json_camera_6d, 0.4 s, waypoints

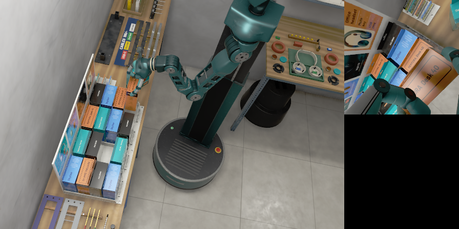R -206 -171 1580, -66 37 66, 74 47 48, 106, tips 0 27 99, 67 39 152, -69 40 152. Base. Camera 1594, 15 -50 -85
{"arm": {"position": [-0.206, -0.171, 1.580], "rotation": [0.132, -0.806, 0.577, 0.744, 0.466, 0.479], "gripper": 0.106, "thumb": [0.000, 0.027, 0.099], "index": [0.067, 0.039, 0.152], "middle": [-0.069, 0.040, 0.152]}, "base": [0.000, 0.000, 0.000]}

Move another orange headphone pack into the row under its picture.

{"arm": {"position": [-0.225, -0.118, 1.648], "rotation": [0.143, -0.840, 0.524, 0.747, 0.439, 0.499], "gripper": 0.091, "thumb": [0.000, 0.026, 0.099], "index": [0.059, 0.034, 0.154], "middle": [-0.060, 0.035, 0.154]}, "base": [0.000, 0.000, -0.001]}
